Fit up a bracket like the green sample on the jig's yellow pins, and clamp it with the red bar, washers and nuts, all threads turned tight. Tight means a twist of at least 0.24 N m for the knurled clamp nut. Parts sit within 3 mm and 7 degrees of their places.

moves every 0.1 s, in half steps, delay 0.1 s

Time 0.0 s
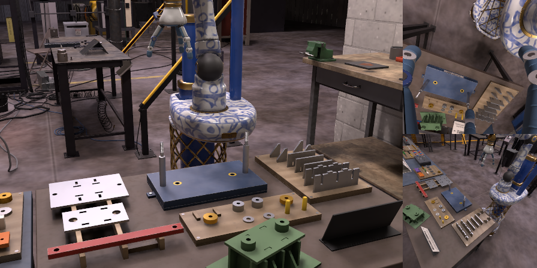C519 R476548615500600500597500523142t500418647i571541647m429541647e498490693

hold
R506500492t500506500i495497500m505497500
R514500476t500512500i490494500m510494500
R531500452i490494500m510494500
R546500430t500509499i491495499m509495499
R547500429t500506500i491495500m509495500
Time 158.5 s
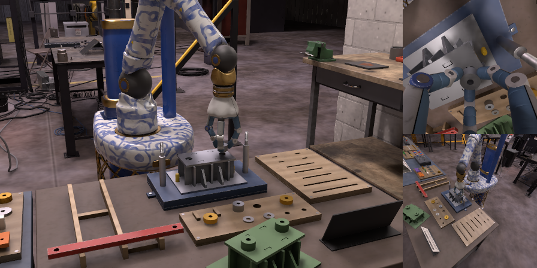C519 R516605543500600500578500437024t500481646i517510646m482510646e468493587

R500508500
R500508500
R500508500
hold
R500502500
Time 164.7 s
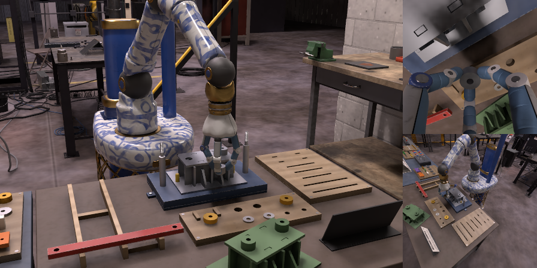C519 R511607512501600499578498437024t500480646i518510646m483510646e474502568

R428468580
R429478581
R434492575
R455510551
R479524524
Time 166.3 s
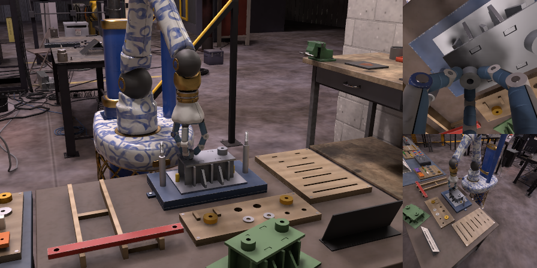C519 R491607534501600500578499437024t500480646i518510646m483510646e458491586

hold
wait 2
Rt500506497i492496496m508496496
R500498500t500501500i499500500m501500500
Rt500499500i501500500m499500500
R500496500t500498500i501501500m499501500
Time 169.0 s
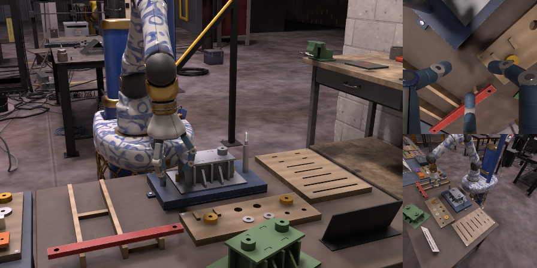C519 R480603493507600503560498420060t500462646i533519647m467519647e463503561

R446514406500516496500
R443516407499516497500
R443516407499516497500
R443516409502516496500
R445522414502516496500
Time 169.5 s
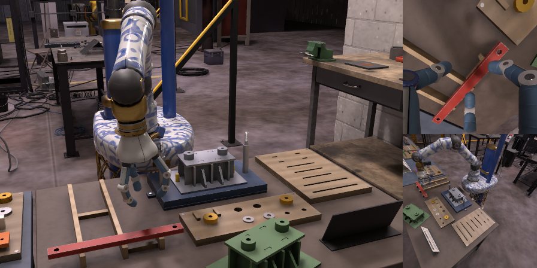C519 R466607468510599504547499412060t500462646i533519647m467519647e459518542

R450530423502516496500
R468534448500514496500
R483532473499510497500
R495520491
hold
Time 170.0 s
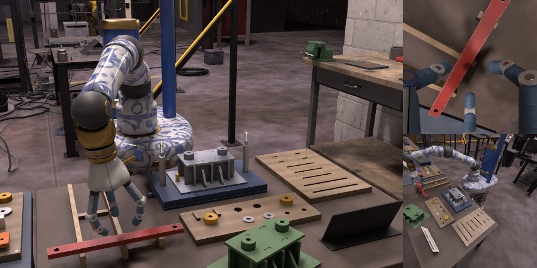C519 R456614452513599505536500407060t500462646i533519647m467519647e451538528

R500500500
hold
R500500500
R500510500
R500522500
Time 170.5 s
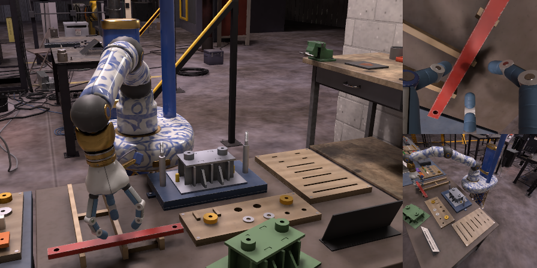C519 R456615451513599504535499406060t500462646i533519647m467519647e451538528

R500534500
R500540500t500502500i497499500m503498500
R500538500t500505500i495498500m505497500
R500528500
R500516500t500505500i496497500m505497500
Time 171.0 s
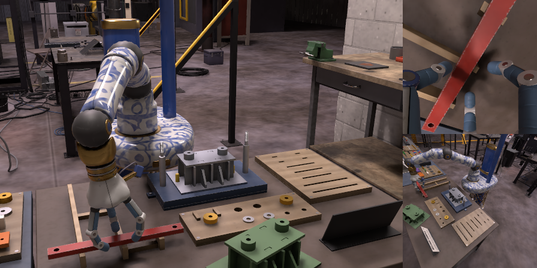C519 R456623451513599504535499407056t500464646i531518647m469518647e452541527

Rt500502500i496497500m505497500
Rt500499500i496497500m505497500
Ri496498500m505497500
Ri496498500m505497500
Ri496498500m505497500
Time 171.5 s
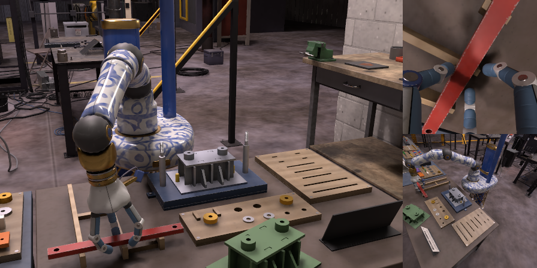C519 R456625451513599504535499406044t500466647i525514647m476514647e452542527

Ri496498500m505497500
Ri496497500m505497500
Ri496497500m505497500
Ri496497500m505497500
Ri495498500m505497500
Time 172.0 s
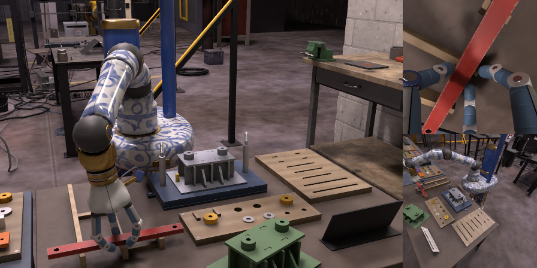C519 R456625451513599504535499406035t500465647i520511647m483510647e452542527

R500502500i495498500m505497500
Ri495498500m505497500
Ri495497500m505497500
Ri495497500m505497499
Ri495497500m501499499
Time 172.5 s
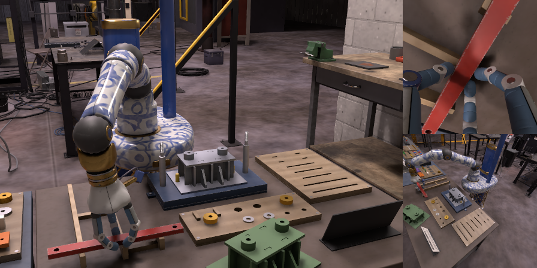C519 R456626451513599504535499406025t500465647i513508647m490506647e452542527

Ri495497500
Ri495497499
R497502501i494496499
R497502501i497498499m501499500
Rt500508498i490494494m510494495
Rt500516495i481489486m518489488
Rt500520492i477485481m523486482
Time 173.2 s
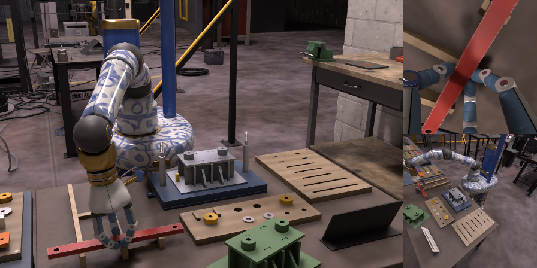C519 R456625451513599504535499407019t500466646i507505647m492506647e451542527

Rt500519493i479486483m520487484
Rt500519493i478486483m521486484
R500496500
hold
R497492501
R497490501
R500484500
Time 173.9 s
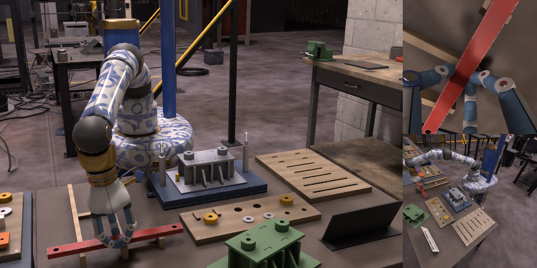C519 R455625451513599504535499406014t500468646i505504646m494504645e451542527

R502480501
R502476501
R502470505
R510460517
R519452534
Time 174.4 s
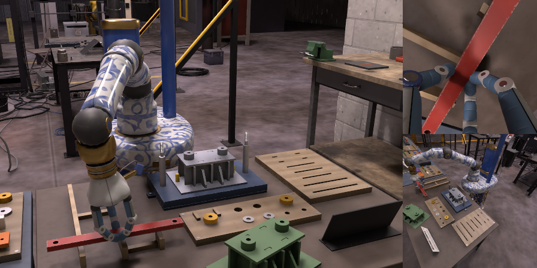C519 R456621452513599504535499406014t500468646i505504646m494504645e452540528

R533452557
R543454574
R548456587e536416565
R551458591
R553458591
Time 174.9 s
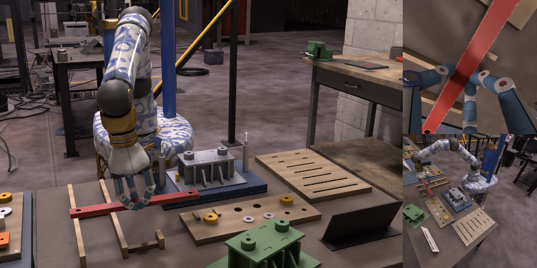C519 R466610469513599503535498407014t500468646i505504646m494504645e458520540

R553458591
R553458591
R554460589
R554458589
R554458589
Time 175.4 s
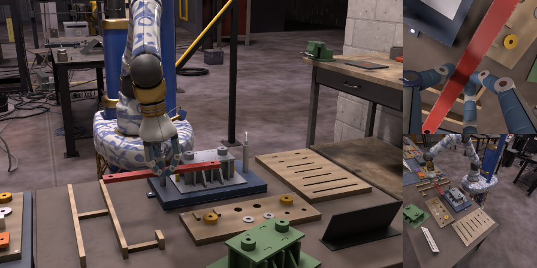C519 R480601493513599503535498407014t500468646i505504646m494504645e462503560

R553458591
R556460590
R554460589
R554460589
R552460589
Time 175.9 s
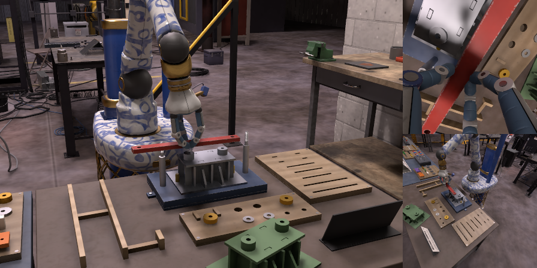C519 R493592517513599503535498407014t500468646i505504646m494504645e459493580

R550466583504500500500
R541484569
R531502552
R518514529
R506516511
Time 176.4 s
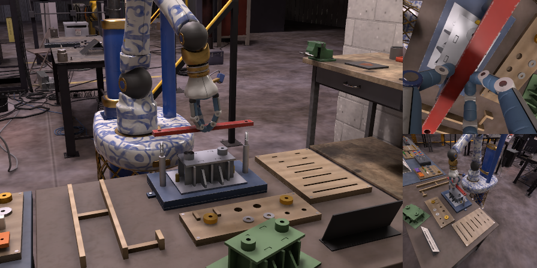C519 R504588535513599504535499407014t500468646i505504646m494504645e455490592

hold
R500500500
hold
hold
R498496499
R498500499502498501500
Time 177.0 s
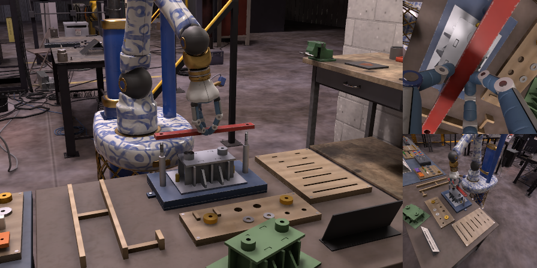C519 R505591535513599505536500407014t500468646i505504646m494504645e456490591

R500502500504498502500
R501504498504498500500
R501506498504500500500
R498506499
R498506499
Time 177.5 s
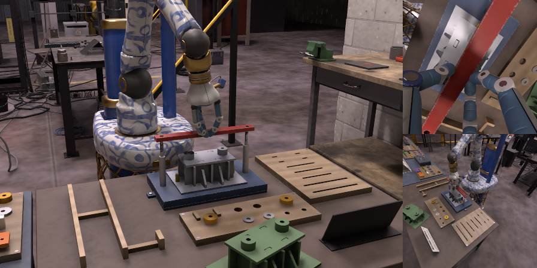C519 R505592535513599507537502407014t500468646i505504646m494504645e457491589

R497506501
R499506502
R500506500
R500506500
R500508500
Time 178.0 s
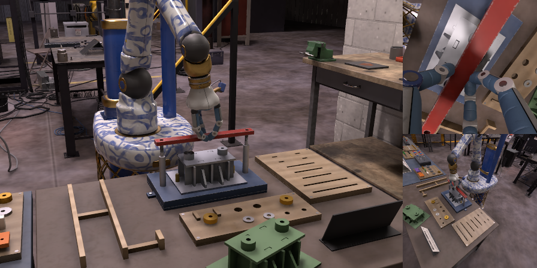C519 R505595535513599508536502407014t500468646i505504646m494504645e458491588

R499506502
R498506499
R498506499
R500506500
R499506502
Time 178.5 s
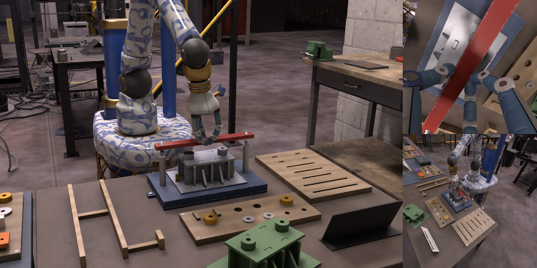C519 R505598535513599508536502407014t500468646i505504646m494504645e460492587

R499506502
R498506499
R498506499
R499506502
R499506502
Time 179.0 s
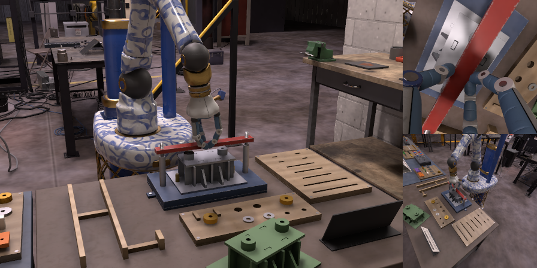C519 R505601535513599508536502407014t500468646i505504646m494504645e461492586

R500506500
R500506500
R500504500
hold
hold
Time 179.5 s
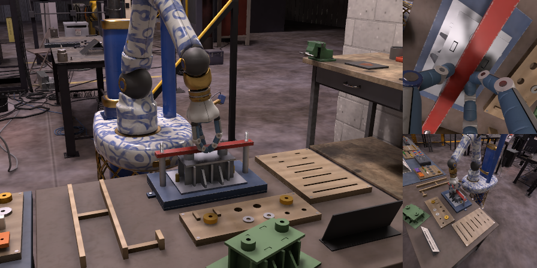C519 R505604535513599508536502407014t500468646i505504646m494504645e462493584

R500502500t500515495i484489488m516490488
Rt500505499i494496497m506496497
Rt500499500i501500500m499500500
R499498502t500499500i501501500m499501500
R499490502t500499500i501501500m498501500
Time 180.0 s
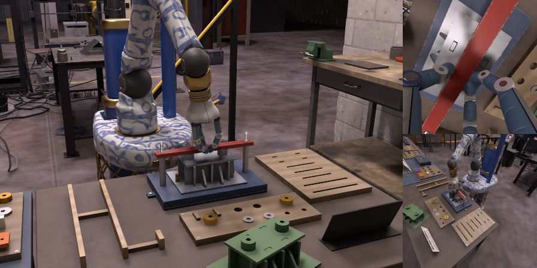C519 R505604535513599508536502407016t500466646i505504646m493504646e462493584

R499482502t500498499i502501499
R498476499t500494500i506503500m494503500
R498478499t500489500i518509500m481510500
R500486500t500488501i523512501m476513500
Rt500493500i520510500m481510500
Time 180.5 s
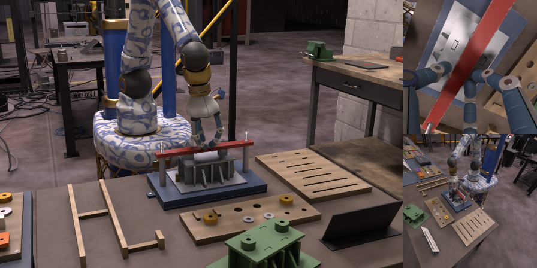C519 R504600535513599508536503407031t500460646i512508646m487508646e460492586

R500498500t500498500i512506500
Rt500502500
Rt500503500
Rt500504500
Rt500505500
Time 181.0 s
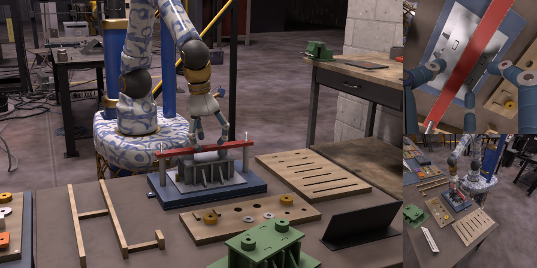C519 R504599535513599508536503407063t500455647i531518646m468518646e460492586

Rt500505500
Rt500505500
R502496496499498502500t500504500
R505484489497494501500
R514480471497492503500t500503500i497498500m503498500
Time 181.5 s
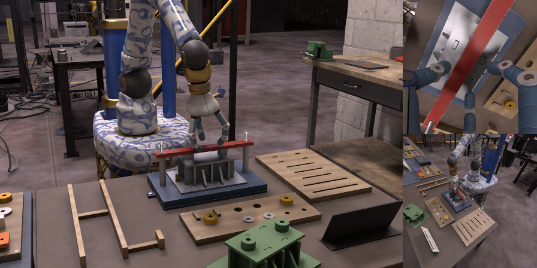C519 R505599535512599508537503407058t500462647i531518646m468518646e460492586

R529494441497488503500t500508500i492495500m508496500
R542516414496484505500t500512500i490494500m510495500
R547530403494484504500t500502500i498499500m501499500
R547534403494486504500t500507498i491495497m509495497
R548534401494486504500t500503500i497499500m502499500
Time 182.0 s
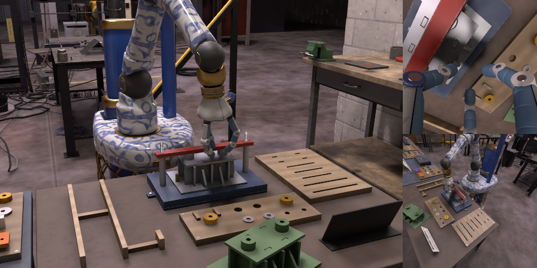C519 R513599518508599506547501412040t500472647i524514646m475515646e469498575

R548536401492484503500m503498501
R548540401492484503500t500499501i501500501m499501501
R545546406494484504500t500508497i490494496m510494496
R542558414493484506500t500501500i499499500m501499500
R532562433492486503500t500508498i492495497m508495497
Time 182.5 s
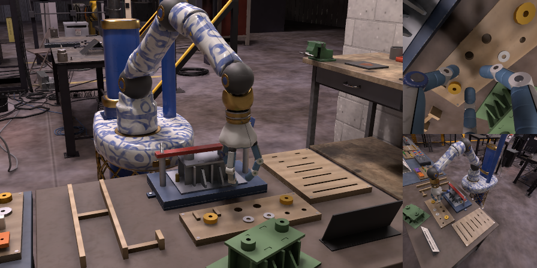C519 R525609493503600503559501419032t500475646i520512646m479512646e483517555

R519554460495488502500t500497502i505503503m496502503
R507538483496492500500i504503502m497502502
R502520494i506503502
hold
hold
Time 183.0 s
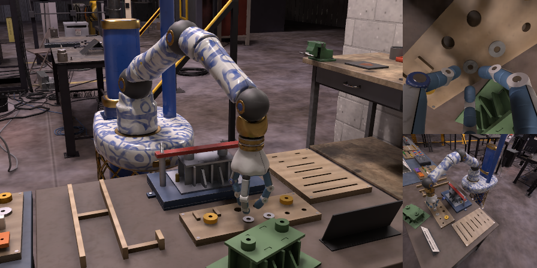C519 R530621483500600500566500425031t500476647i520512647m480512647e489529548

hold
R502508501
R502518501
R500528500
R500530500
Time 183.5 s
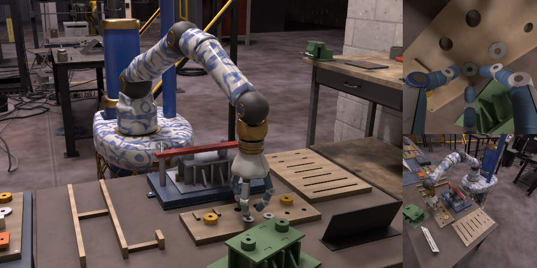C519 R530623483501600500566499425032t500476647i521512647m479512647e489530547

R500524500
R500516500
R499508502
hold
R500500500
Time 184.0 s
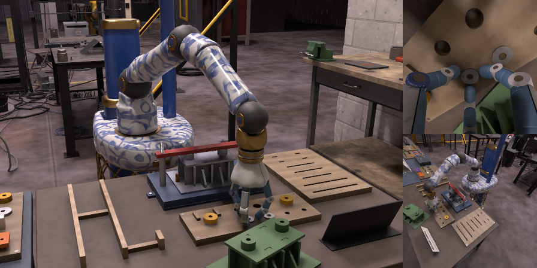C519 R530628483501600500566499425032t500476647i521512647m479512647e490532546

Rt500503500i498499500m503498500
Rt500506500i496498500m505497500
hold
Rt500506500i496498500m505497500
Rt500506500i496498500m505497500
Rt500505500i496498500m505497500
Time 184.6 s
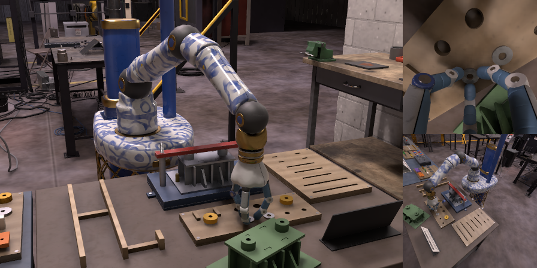C519 R530628483501600500566499425021t500482647i517510647m484509647e490532546

Rt500500499i496498500m500500499
Rt500503498i497498498m504498497
Rt500506497i493496497m508495496
Rt500507497i493496496m508495496
Rt500506498i494496497m508495497
Ri493496496m509495496
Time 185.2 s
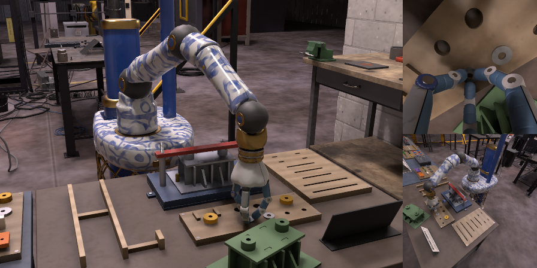C519 R530628483501600499566499425013t500487645i514508646m487507646e490532546

Rt500506497i491495495m510494495
Rt500507497
hold
R500500500
R497486501500498500500
R491470507500496500500
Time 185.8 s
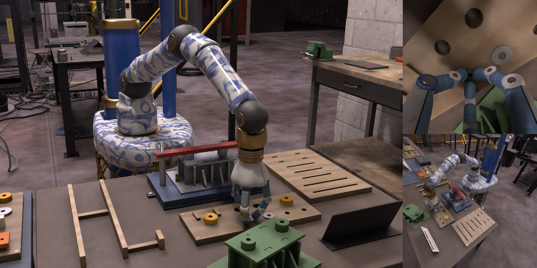C519 R530628483501600499566499425013t500487646i514507646m487507646e490532546

R471450523500494500500e484448528
R452438538500490500500
R435436551500488500500
R424442557501488503500
R421446560501488503500
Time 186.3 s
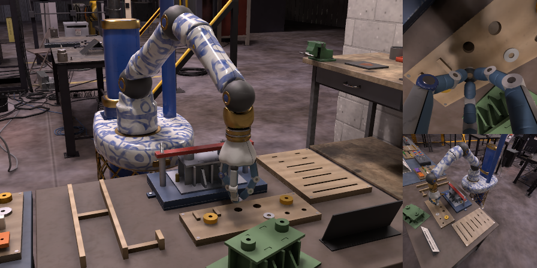C519 R521616490501600499571498430013t500487646i514507646m488507646e483518554

R423448561502488501500
R423448561502488501500
R423448561501488503500
R423448561501488503500
R422448563504488502500
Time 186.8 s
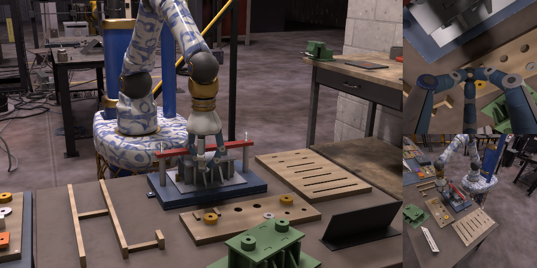C519 R500602506501600498578498438013t500487646i514507646m488507646e468500570

R421448560504488502500
R421450560502488501500
R423458561501488503500
R429470557503486503500
R450494538503490503500
